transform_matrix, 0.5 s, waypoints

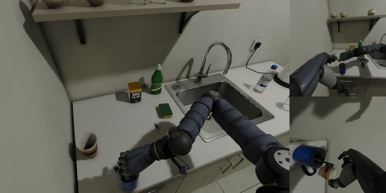R 516 -116 162, 74 -21 -64, 27 96 0, 50, tips 17 3 124, 15 92 125, 6 44 74, -10 40 66, -21 39 58. L 312 102 338, -6 -63 -77, -89 38 -25, 96, tips 15 12 123, 21 -106 124, 4 -106 125, -13 -107 122, -28 -104 102. Camera 363 110 731, 28 -68 -68, -91 -41 4
right matrix: -0.620 0.274 0.735 0.516 0.173 0.962 -0.213 -0.116 -0.765 -0.005 -0.644 0.162; gripper: 0.050; thumb: 0.017 0.003 0.124; index: 0.015 0.092 0.125; middle: 0.006 0.044 0.074; ring: -0.010 0.040 0.066; little: -0.021 0.039 0.058
left matrix: -0.454 -0.890 -0.055 0.312 -0.672 0.382 -0.634 0.102 0.585 -0.251 -0.771 0.338; gripper: 0.096; thumb: 0.015 0.012 0.123; index: 0.021 -0.106 0.124; middle: 0.004 -0.106 0.125; ring: -0.013 -0.107 0.122; little: -0.028 -0.104 0.102

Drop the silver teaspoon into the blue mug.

right matrix: -0.658 0.363 0.660 0.504 0.255 0.932 -0.258 -0.160 -0.708 -0.001 -0.706 0.234; gripper: 0.051; thumb: 0.015 0.002 0.124; middle: 0.006 0.044 0.073; little: -0.021 0.040 0.059
left matrix: -0.454 -0.889 -0.054 0.312 -0.673 0.382 -0.634 0.102 0.584 -0.251 -0.772 0.338
